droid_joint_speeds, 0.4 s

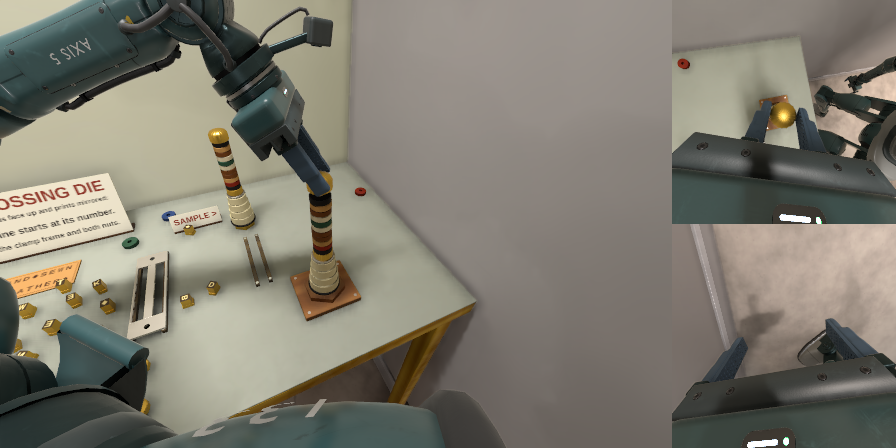R joints 2 20 -130 18 15 3 -122, -32 -372 320, -19 -5 -98, -81 58 13, 110. L joints 107 64 -79 121 -66 78 -7, 390 165 1081, 19 -46 -87, -93 -38 0, 35. Torso joints 341. Base. Head 21 42. Camera 107 30 1275, 69 27 -67, 36 -93 0

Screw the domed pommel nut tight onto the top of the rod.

[0.00, 0.00, 0.00, 0.01, 0.00, 0.00, 0.00, 0.00, -0.05, 0.02, -0.02, 0.03, -0.04, -0.04, -0.01, 0.75, 0.000, 0.000, 0.000, 0.000, 0.00, 0.00]
